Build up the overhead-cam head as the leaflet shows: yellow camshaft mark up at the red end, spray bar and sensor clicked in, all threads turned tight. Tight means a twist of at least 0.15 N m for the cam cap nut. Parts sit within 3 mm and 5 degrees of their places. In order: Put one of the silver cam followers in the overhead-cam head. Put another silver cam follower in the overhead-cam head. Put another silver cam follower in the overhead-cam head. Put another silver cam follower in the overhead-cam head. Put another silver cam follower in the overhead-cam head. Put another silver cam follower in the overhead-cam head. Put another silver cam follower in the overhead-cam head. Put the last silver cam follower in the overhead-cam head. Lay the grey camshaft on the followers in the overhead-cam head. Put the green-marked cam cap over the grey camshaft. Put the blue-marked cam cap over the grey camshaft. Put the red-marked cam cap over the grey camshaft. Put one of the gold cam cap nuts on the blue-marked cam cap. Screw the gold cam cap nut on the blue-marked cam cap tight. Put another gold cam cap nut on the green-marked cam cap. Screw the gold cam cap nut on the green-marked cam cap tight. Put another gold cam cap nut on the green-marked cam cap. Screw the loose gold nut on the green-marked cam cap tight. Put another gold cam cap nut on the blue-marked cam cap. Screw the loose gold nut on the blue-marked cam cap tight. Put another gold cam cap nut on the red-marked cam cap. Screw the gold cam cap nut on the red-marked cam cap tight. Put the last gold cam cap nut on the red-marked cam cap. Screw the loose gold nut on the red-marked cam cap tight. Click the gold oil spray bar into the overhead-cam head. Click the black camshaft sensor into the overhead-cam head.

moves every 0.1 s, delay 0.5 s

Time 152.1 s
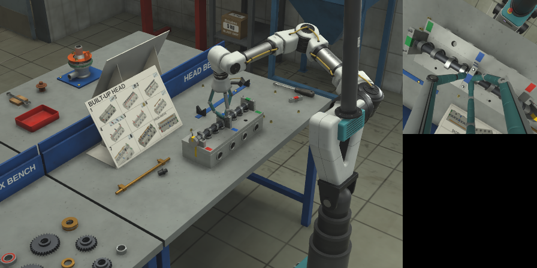C533 R518812767505599513440513421009t500485699i505507696m495507697e601734787

Rt500498500i504502501m498501500
Ri504502501
Rt500500499i504502501
Ri504501501m497501501
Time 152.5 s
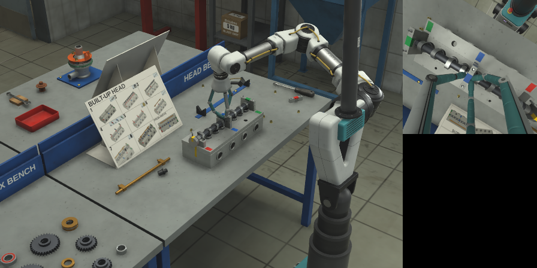C533 R518813767506599513440513421012t500483699i505507696m493508697e601734787

R500498498t500500501i504500501m496501501
R500491498t500500501i504500502m495501502e500494498
R500485498t500499501i504500502m495500502
R500485498i504500501m496500501
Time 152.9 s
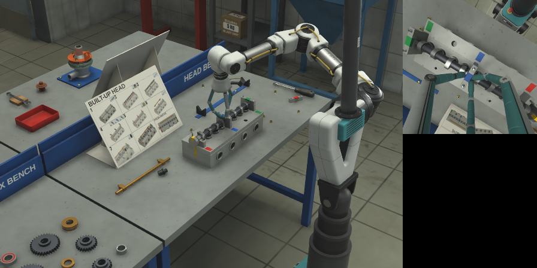C533 R518813767506599513440513421017t500481699i509509697m491509697e601734787

hold
R500495499500500499500m498500500
R500498499
hold
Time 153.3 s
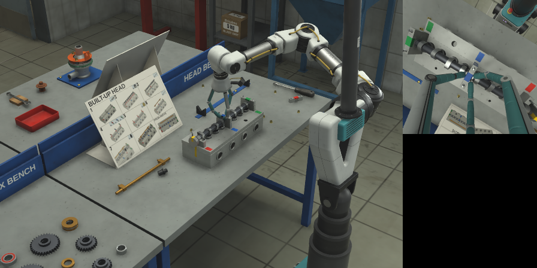C533 R518812767506599513440513421022t500481700i513510698m487510698e601733787

hold
R503492500500499500500t500496500i504502501m497502501
R507485504500498500500
R518483510500496500500m497502500
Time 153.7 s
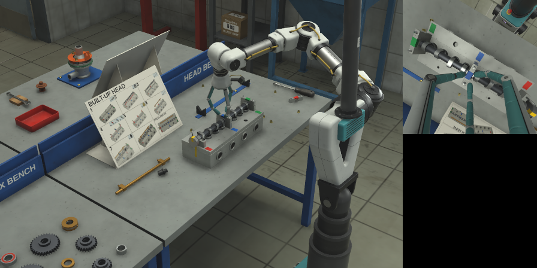C533 R518809767506599513440514421026t500480700i517509699m483510699e601731786

R532488517500493500500i501501500
R547496524499490500500e551502522
R559501530499487500500e563507525
R567506535499485499500e574512525
